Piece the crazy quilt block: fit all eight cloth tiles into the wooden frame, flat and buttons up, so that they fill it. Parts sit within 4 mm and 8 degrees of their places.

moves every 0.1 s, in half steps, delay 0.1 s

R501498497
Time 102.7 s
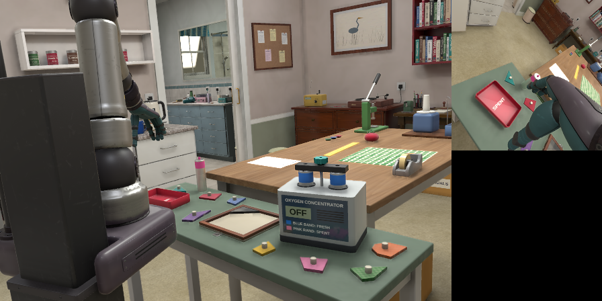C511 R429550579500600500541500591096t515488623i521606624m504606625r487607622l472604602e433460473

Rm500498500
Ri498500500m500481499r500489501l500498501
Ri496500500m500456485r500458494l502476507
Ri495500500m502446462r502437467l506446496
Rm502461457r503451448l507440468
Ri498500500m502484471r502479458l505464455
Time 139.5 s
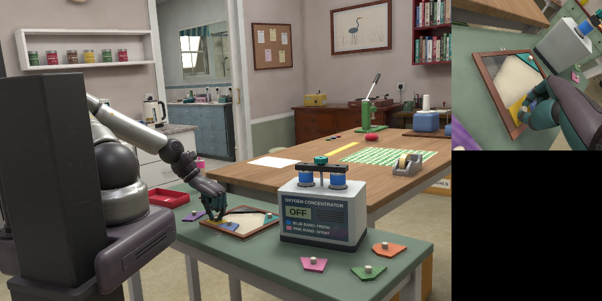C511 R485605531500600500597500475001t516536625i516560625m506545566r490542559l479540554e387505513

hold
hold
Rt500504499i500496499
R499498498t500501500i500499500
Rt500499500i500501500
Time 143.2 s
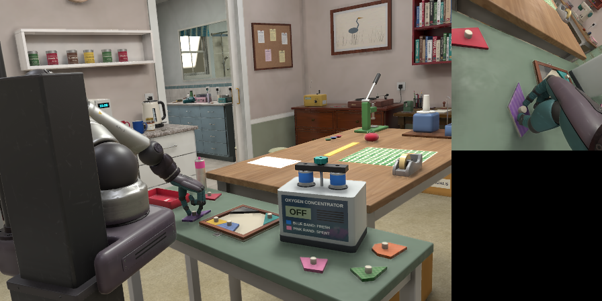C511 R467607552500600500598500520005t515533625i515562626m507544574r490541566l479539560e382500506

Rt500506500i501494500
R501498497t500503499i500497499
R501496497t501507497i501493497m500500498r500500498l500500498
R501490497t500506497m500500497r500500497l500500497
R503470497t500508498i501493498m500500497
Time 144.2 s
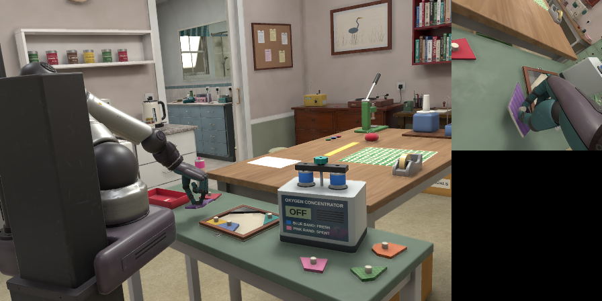C511 R472596550500600500599500513000t515536624i516558625m507544568r491541561l479540555e383496503

R620494456500544500500m500500498r499501499l500501499e555524570
R615504458500542500500e562526571
R588520466500532500500e553528562
R557534475500520500500
R527530486
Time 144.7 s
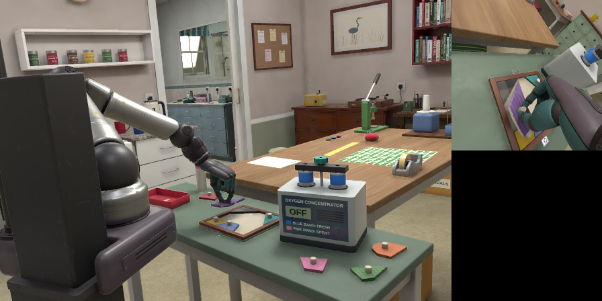C511 R494596542499600500599501486000t515536624i516558625m507544566r490541559l478541554e394500515

hold
R503504497502502499500
hold
hold
hold
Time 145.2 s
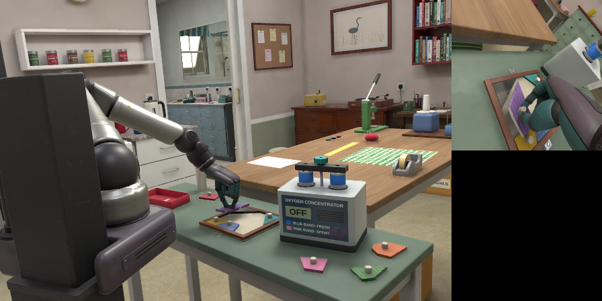C511 R496599541500600501598500483000t515536624i516558625m507544566r490541559l478541554e397502519

R500510500500510500500
R499522503500516500500
R499526503500516500500
R500520500
R501514497
R501512497
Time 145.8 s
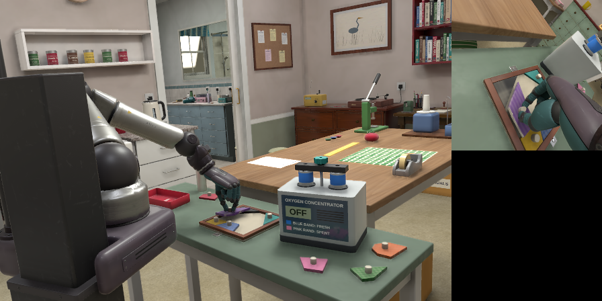C511 R496603542500600500597500475000t515536624i516558625m507544566r490541559l478541554e396507521

R498508501
R495504502
R493500503
hold
R496502502500498500500
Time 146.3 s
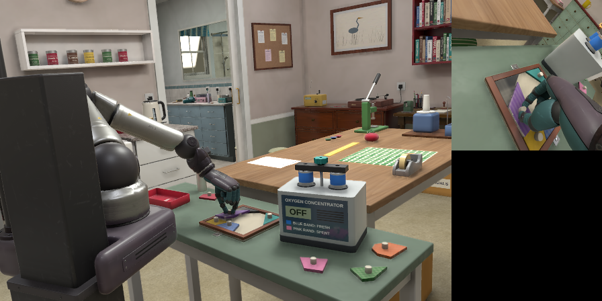C511 R496605542500600501597500474000t515536624i516559626m507544566r490541559l478541554e396509522

R498504501
hold
hold
R499502498
hold
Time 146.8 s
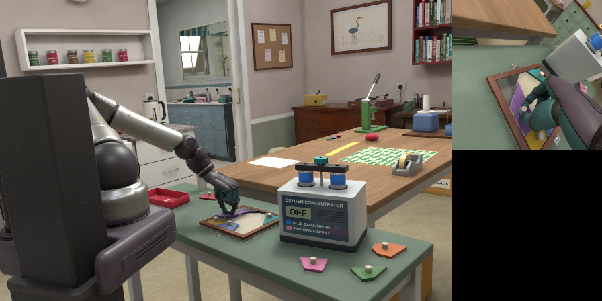C511 R495605543500600500597500475000t515537624i516559626m507544566r490541559l478541554e395509522

hold
R500500500
Rt501503499i501496499
R500498500t500499500i500499500
Rt500498500i500502500
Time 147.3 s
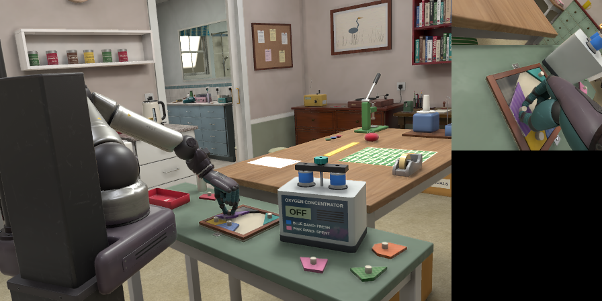C511 R495605543500600500597500475000t515537624i516559626m507544566r490541559l478541554e395509522

Rt500496500i499504500
R499496498t500493500i499507499m500500502r500500502l500500501
R501494497r500500503l501498503
R502478495m500500502r500501503l501499504
R503456492t500498500i501500500m500500502r500500502l501499504
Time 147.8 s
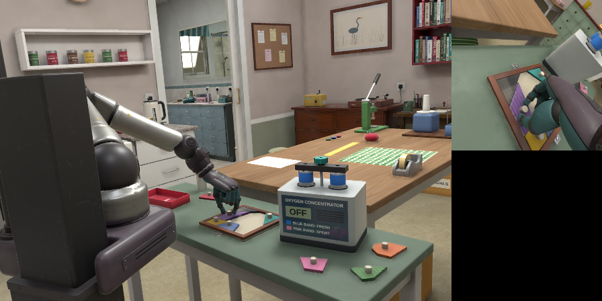C511 R495605543500600500597500475010t514530624i515566625m507544568r490541561l478540555e395509521

R506436473i500499500r500500502l500500502
R513422444500498500500t501499500m499500502r500500502l500500502
R520422411500496500500m499500502r500500502l500500501
R526432386500494500500m500500502r500499501
R528446370500494500500m500500502r500499501
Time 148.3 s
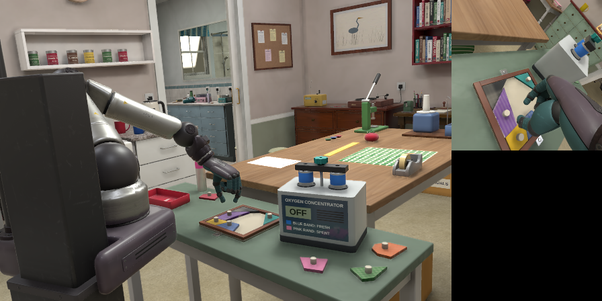C511 R497592536500600501597500476012t515528624i515567625m506544570r490542565l479539559e395499515

R529458363500494500500m500500502
R530462360500494500500m500500502
R532464359498492501500m500500502
R535458367498488501500
R537446379500484500500
